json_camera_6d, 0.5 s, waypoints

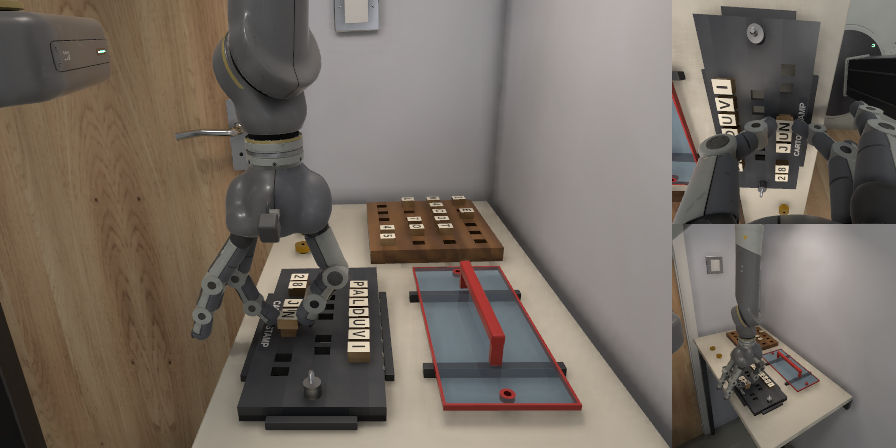R -56 99 586, 4 93 36, -100 2 5, 18, tips 0 -21 175, 30 95 177, 0 20 177, -30 99 175. Camera 354, -4 -93 -36
{"arm": {"position": [-0.056, 0.099, 0.586], "rotation": [-0.044, 0.360, -0.932, -0.998, 0.020, 0.055], "gripper": 0.018, "thumb": [0.000, -0.021, 0.175], "index": [0.030, 0.095, 0.177], "middle": [0.000, 0.020, 0.177], "ring": [-0.030, 0.099, 0.175]}}

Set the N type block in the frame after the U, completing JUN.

{"arm": {"position": [-0.056, 0.108, 0.589], "rotation": [-0.044, 0.359, -0.932, -0.998, 0.020, 0.055], "gripper": 0.023, "thumb": [0.000, -0.024, 0.175], "index": [0.030, 0.094, 0.177], "middle": [0.000, 0.022, 0.177], "ring": [-0.030, 0.099, 0.175]}}
